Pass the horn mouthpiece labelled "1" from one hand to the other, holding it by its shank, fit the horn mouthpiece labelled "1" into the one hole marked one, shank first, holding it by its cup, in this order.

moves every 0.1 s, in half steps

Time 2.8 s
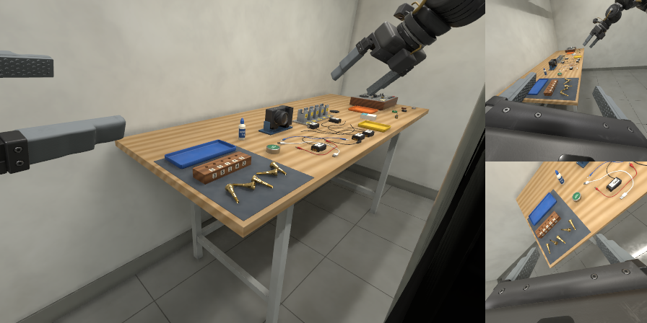C524 R565518402455573551589531534110e656467355 L463510314553507584578536448110e395532207

hold
R500502500 L500504500
R500512500e500512500 L500512500e500512500
R500524500e500526500 L500524500e500524500
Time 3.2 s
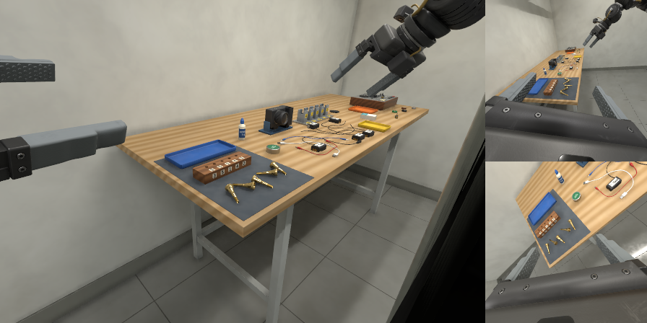C524 R565519401455573551589531534110e656468355 L463512314553507584577536448110e395533207

R500536500e500538500 L500536500e498536501
R500546500e500546500 L500546500e502546499
R500556500e501552504 L500554500e503552497
R500552500e500548503 L500550500e503550497
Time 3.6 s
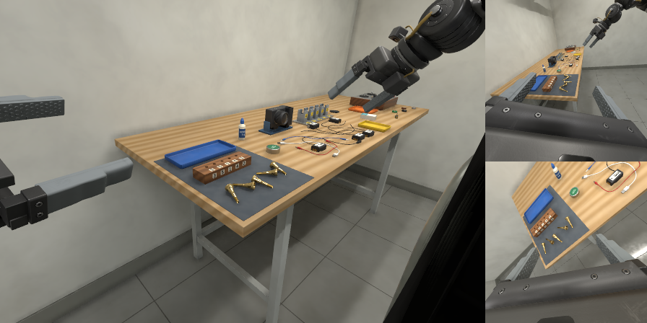C524 R565529402455573551589531534110e656477355 L463522314553507584577536448110e396542207

R500546500e498544501 L500546500e502544499
R500542500e500542500 L500542500e500542500
R500540500e500542500 L500540500e500542500
R500538500e499538498 L500538500e498540501
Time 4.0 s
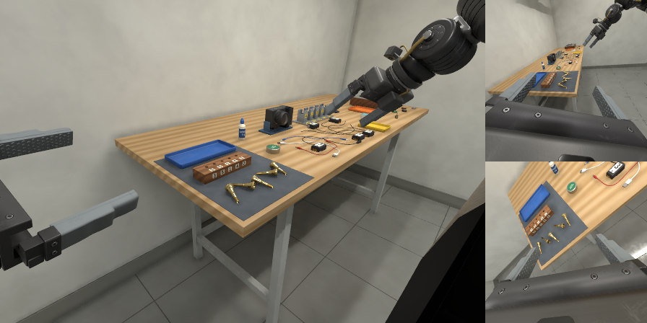C524 R565538402455573551589531534110e656486355 L463531314553507584578536448110e396551207

R500540500e499540498 L500542500e500542500
R500544500e500544500 L500544500e500544500
R500544500e500546500 L500544500e500544500
R500544500e500544500 L500544500e500544500
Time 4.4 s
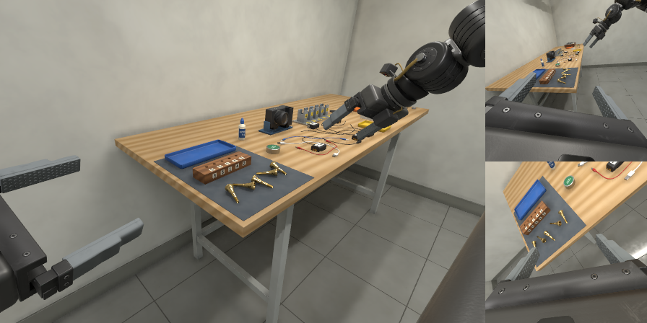C524 R565547402455573551589531534110e656495355 L463540314553507584578536448110e396560207

R502542499e500542500 L500542500e500542500
R502540499e500540500 L499540498e500540500
R500540500e500540500 L499540498e500540500
R500542500e500542500 L500542500e500542500
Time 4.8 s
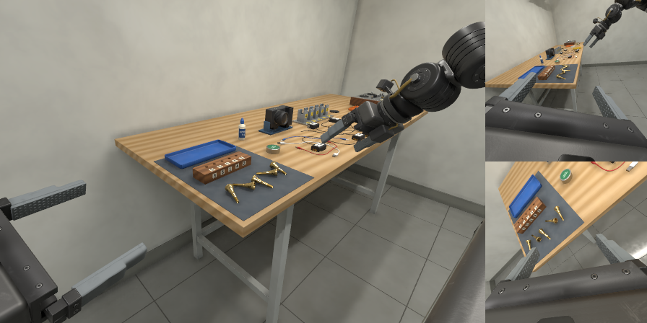C524 R565555402455573551589531534110e656503355 L462548314553507584578536448110e396568207

R500540500e500540500 L500542500e498542501
R500538500e499540498 L500538500e498540501
R500528500e498532494 L500528500e495534504
R499518498e499520496 L500516500e497520505
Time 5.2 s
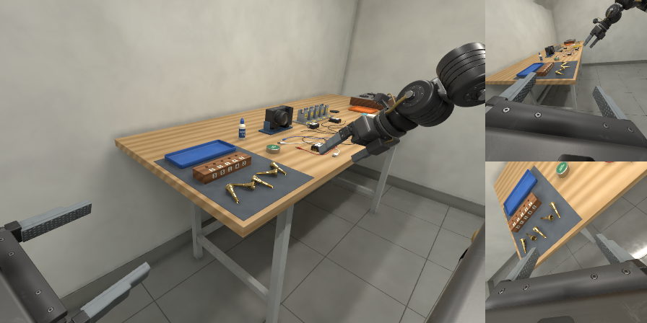C524 R565562402455573551589531534110e656511355 L462555314553507584578536448110e396576207

hold
R500500500
hold
hold
L500502500
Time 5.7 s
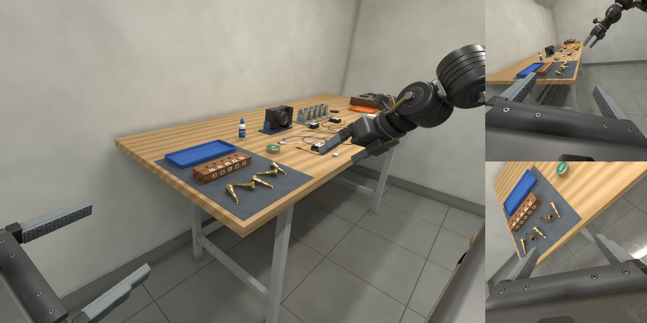C524 R565562402455573551589531534110e656512354 L463555314553507584578536448110e395577208

R499500498500500500460
R489498499502494499460
R476496502503488497460
R456492503506480495460
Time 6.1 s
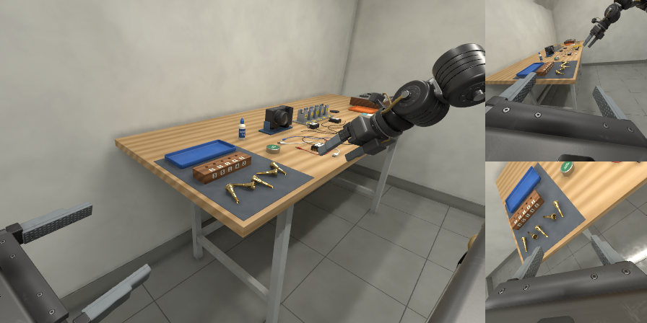C524 R561562402453573550587529539085e654510355 L463555314553507584578536448110e395577208

R441488505508472494468
R431486506509468492500
R427488504509466492500
R427492504509464492500
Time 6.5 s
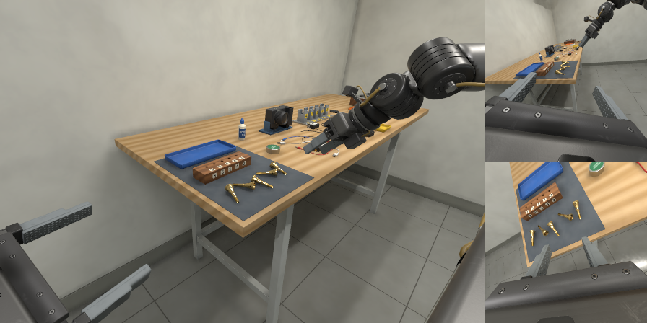C524 R547559403447573543578521559060e645502359 L463555314553507584578536448110e395577208

R426494505509464492500
R426502505509464492500
R426508505509464492500
R427516504510464494500
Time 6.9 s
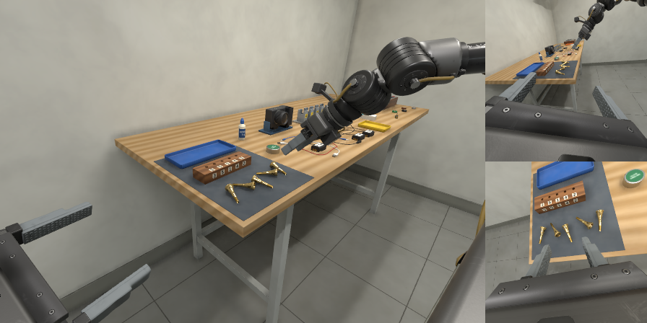C524 R532560404442574534561512578060e633496365 L463555314553507584578536448110e395577208

R427524504510464494500
R427530504509464492500
R430530504509464492500
R437528503508468494500
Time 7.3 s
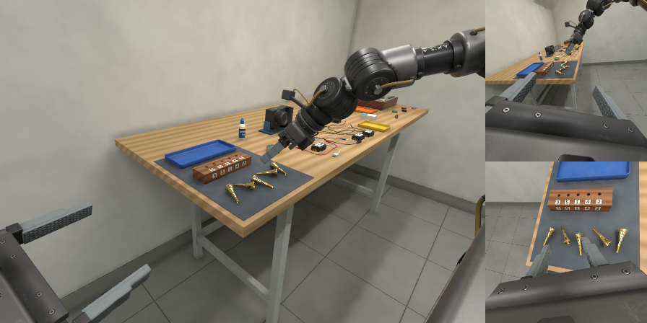C524 R518566405439576523540504591060e619494371 L462555314553507584578536448110e395577208

R449526504506474495500
R463518503506480498500
R474512501504486499500
R487506500
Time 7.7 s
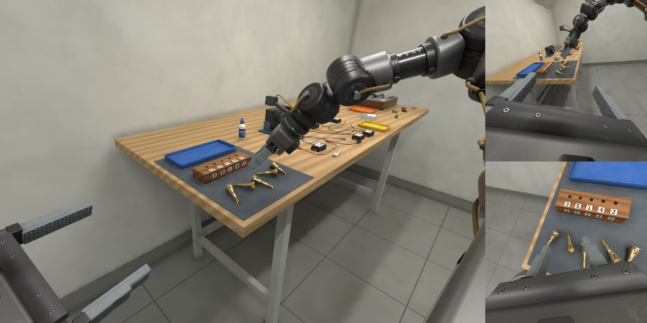C524 R511570405438577518528500596060e611494375 L463555314553507584578536448110e395577208

hold
R500500500500500500500
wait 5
R491514502500500500460
R482530507500500500460
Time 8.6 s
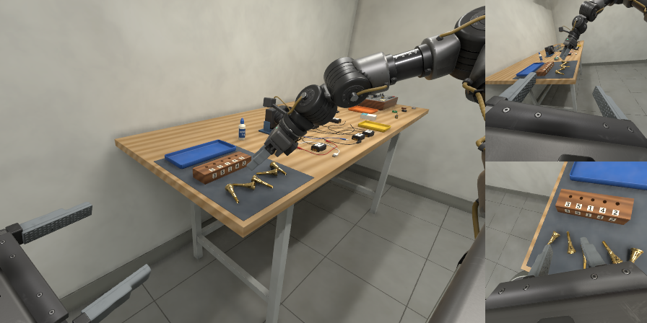C524 R509572405438577518528500596047e609495376 L463555314553507584578536448110e395577208

R472548511500500500462
R466556513
R466558513
R469552510
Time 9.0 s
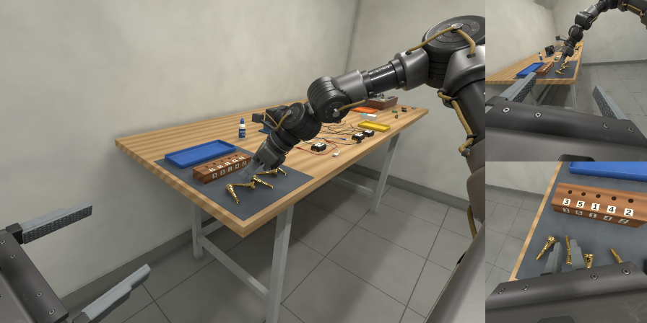C524 R503583408439577518528500596017e601499381 L462555314553507584578536448110e395577208

R478540508
R485530504
R490524503500500500500
R494520502
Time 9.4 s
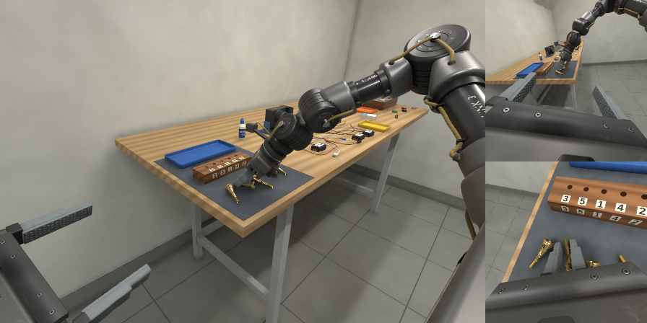C524 R500589409438577518528500596017e595503384 L463555314553507584578536448110e395577208

R496512501
hold
R500500500
hold
hold
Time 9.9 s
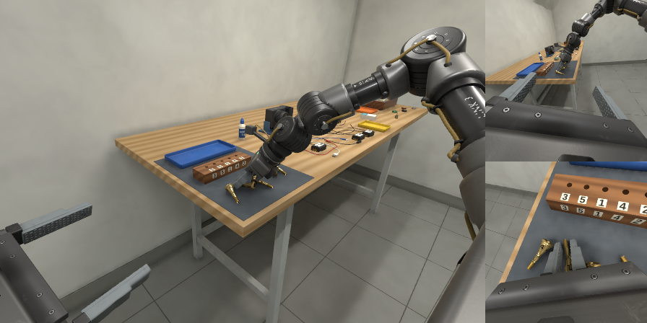C524 R499590409438577518528500596017e594503384 L463555314553507584578536448110e395577208

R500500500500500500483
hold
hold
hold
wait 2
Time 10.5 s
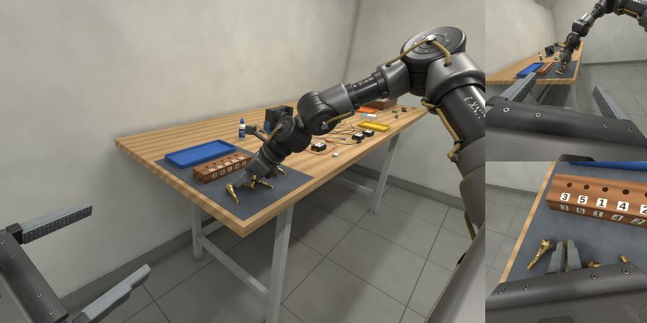C524 R499590409439577518528500596007e594503384 L463555314553507584578536448110e395577208

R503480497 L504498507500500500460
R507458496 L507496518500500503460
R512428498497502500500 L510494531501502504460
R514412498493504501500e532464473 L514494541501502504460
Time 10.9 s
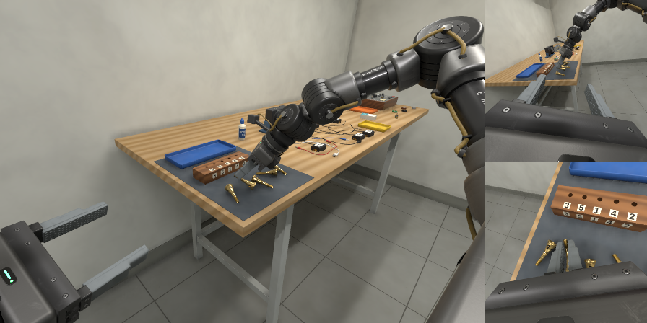C524 R501580409438577518529501596009e597499382 L464555319554508584576538448070e395578213

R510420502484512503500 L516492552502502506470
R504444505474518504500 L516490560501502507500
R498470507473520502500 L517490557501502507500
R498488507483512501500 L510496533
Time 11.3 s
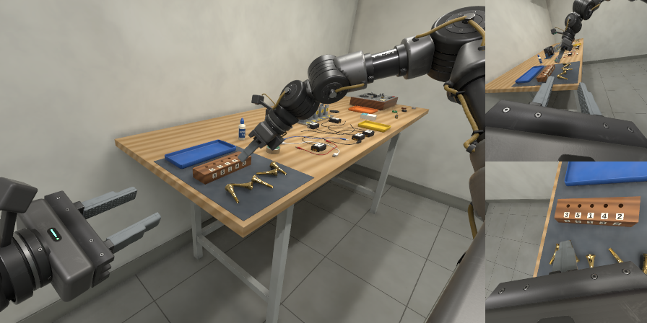C524 R502570410439578513538515591000e601495378 L467553329555509583574541447046e395578229

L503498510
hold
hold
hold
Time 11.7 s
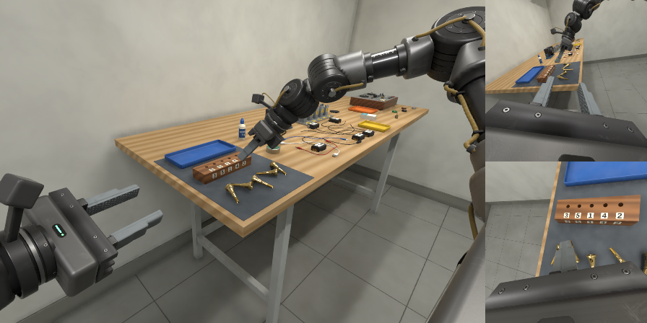C524 R502570410438578512540518590000e601496379 L467553330554509583574542447046e395578230

R499510498500498494516
R497522497502494487500e474502506
R495538497505490478500e455506509
R492548496504488471500e439508512
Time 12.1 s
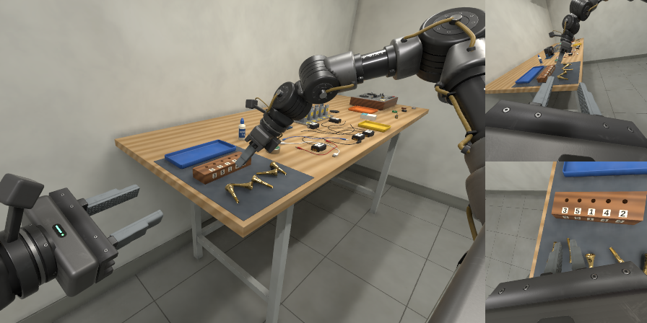C524 R501575409447584511537512592016e596496380 L467553330554509583574542447046e395578230

R490554495504488468500e430508510
R492550494505488469500e430508507
R493544495505490475500e445520513
R496534498503492482500e463532518
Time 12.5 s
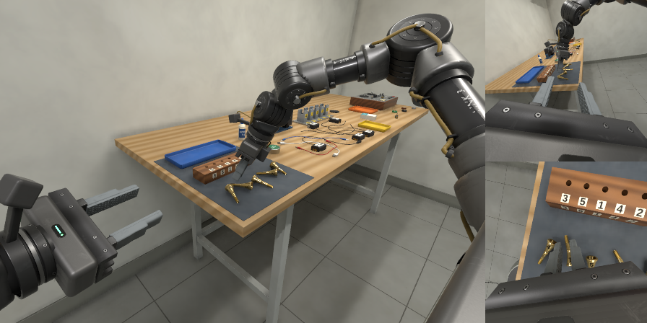C524 R499585408463592510531502595016e583499382 L467553330554509583574542447046e395578230

R499530498502496487500e477534519
R499526498502498493500e485528513
R497522500e489520509
R497520500e492514506
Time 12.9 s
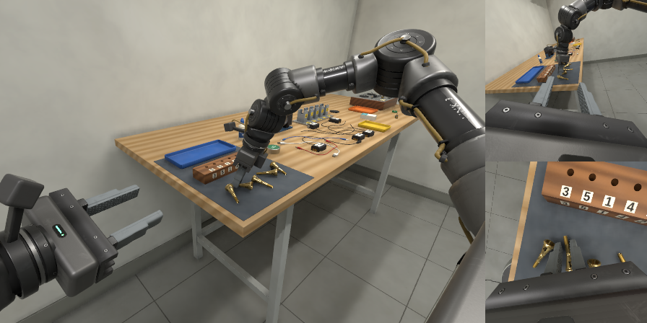C524 R499590408467594510530500596016e579505385 L467553330554509583574542447046e395578230

R498514501e494510505
R500506500500500500500
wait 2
R500500500500500500484
hold
